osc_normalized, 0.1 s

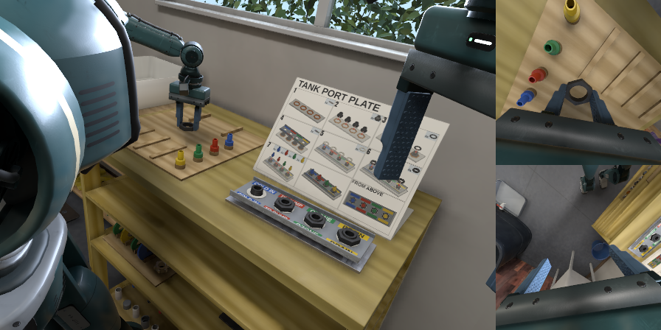R 383 -290 1226, 0 0 -100, 0 100 0, 110. L 272 533 946, 0 1 -100, -88 48 1, 43. Base. Camera 198 -449 1341, 24 85 -46, 97 -20 13

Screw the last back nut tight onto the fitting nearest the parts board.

[0.000, 0.000, 0.000, 0.000, 0.000, 0.000, -1.00, 0.076, -0.132, 0.000, 0.000, 0.000, 0.000, 0.36, 0.000, 0.000, 0.000]
